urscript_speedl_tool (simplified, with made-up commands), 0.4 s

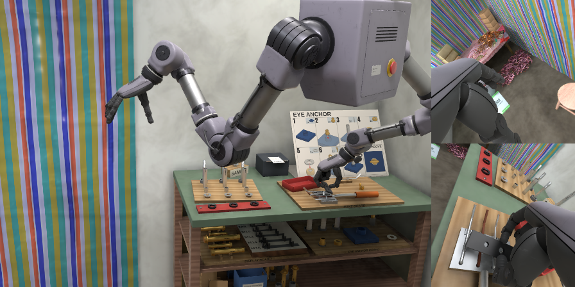R 442 652 1677, -4 100 0, -98 -4 20, 9, tips 15 28 109, 22 59 109, 5 45 63, -12 42 56, -28 40 51. L -243 322 1350, -4 100 3, 100 4 7, 96, tips 15 12 123, 26 -105 124, 5 -106 125, -16 -106 122, -40 -102 103. Base. Camera 704, 1 28 96, 100 -3 0

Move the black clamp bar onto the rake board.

right: speedl(in_tool([-0.096, -0.053, -0.013, 0.01, -0.03, 0.65]), a=5)
right: rq_move(255)
right: set_thumb([0.000, 0.000, 0.000])
right: set_index([0.000, 0.000, 0.000])
right: set_middle([0.000, 0.000, 0.000])
right: set_ring([0.000, 0.000, 0.000])
right: set_little([0.000, 0.000, 0.000])
left: speedl(in_tool([0.000, 0.000, 0.000, 0.00, 0.00, 0.00]), a=5)
left: rq_move(0)
left: set_thumb([0.000, 0.000, 0.000])
left: set_index([0.000, 0.000, 0.000])
left: set_middle([0.000, 0.000, 0.000])
left: set_ring([0.000, 0.000, 0.000])
left: set_little([0.000, 0.000, 0.000])
set_base([0.000, 0.000, 0.000])
